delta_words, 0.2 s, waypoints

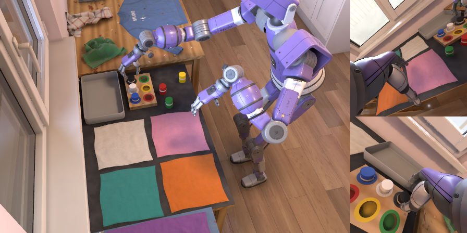R -242 1323 1357, 0 100 0, -96 0 -28, 52, tips 15 13 125, 23 80 125, 6 81 126, -10 40 66. L 131 1211 1025, 0 100 0, 96 0 28, 96, tips 15 12 123, 21 -106 124, 4 -106 125, -12 -107 122. Base. Camera 1392, 0 78 63, 100 1 0

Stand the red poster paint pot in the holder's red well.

R right 22 up 22 near 8 tipaway 0 open 1t500500500i500500500m500500500r500500500 L right 0
